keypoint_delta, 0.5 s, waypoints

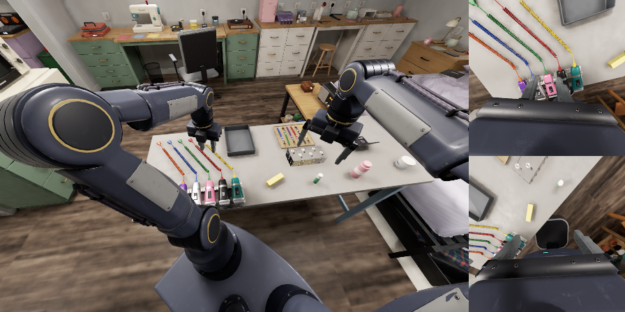R 262 382 319, 0 100 0, 80 0 -60, 110. L -104 479 413, -1 100 0, 97 1 -24, 36. Camera 1478, 0 79 62, 100 0 0

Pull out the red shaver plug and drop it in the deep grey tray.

R500500500500500500500500500 L545605465503499522501500480
